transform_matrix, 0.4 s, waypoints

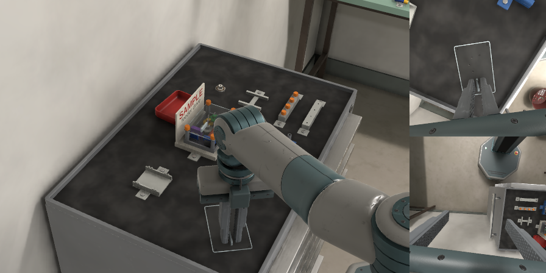R 471 -223 416, 0 0 -100, 0 100 0, 128. L 420 535 17, 0 0 -100, -76 -65 0, 14. Base. Camera 121 1153 858, 38 -65 -66, -85 -53 3
right matrix: -1.000 0.000 -0.002 0.471 0.000 1.000 0.000 -0.223 0.002 0.000 -1.000 0.416; gripper: 0.128
left matrix: 0.646 -0.763 0.001 0.420 -0.763 -0.646 0.003 0.535 -0.002 -0.003 -1.000 0.017; gripper: 0.014
base: 0.000 0.000 0.000

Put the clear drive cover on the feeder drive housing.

right matrix: -1.000 0.000 -0.001 0.471 0.000 1.000 0.000 -0.223 0.001 0.000 -1.000 0.416
left matrix: 0.646 -0.763 0.001 0.420 -0.763 -0.646 0.003 0.534 -0.001 -0.003 -1.000 0.028; gripper: 0.000
